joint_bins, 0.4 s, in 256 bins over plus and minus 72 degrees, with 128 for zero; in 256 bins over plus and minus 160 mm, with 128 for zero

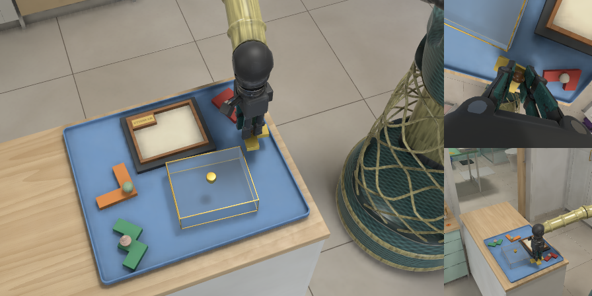R joints 137 69 40 122 100 77 76, 594 -393 901, 0 1 -100, -53 -85 -1, 20. Torso joints 549. Camera 1276 27 2034, -44 -32 -84, -59 81 0

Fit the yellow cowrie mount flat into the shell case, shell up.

130 128 132 117 133 135 68 1 128
